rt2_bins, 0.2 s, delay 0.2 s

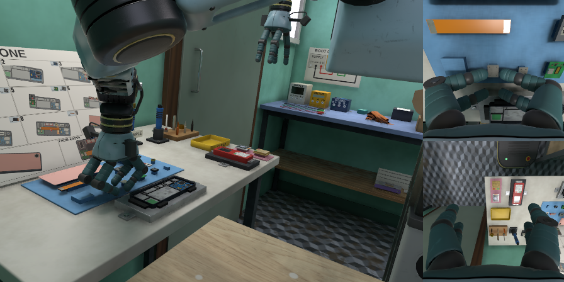R 355 -270 1122, 0 0 -100, 0 100 0, 112, tips 19 -66 131, 19 66 131, -19 66 131, -19 -66 131. L 446 245 825, 0 0 -100, -1 -100 0, 15, tips 19 16 109, 19 -15 109, -19 -15 109, -19 16 110. Base. Camera -9 659 1119, 49 -83 -26, -84 -53 11

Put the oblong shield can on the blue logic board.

0 128 128 128 128 128 128 0 128 128 128 128 128 128 128 128 128 128 128 128 129 128 128 128 128 128 243 128 126 128 128 130 128 128 130 128 128 126 128 128 128 128
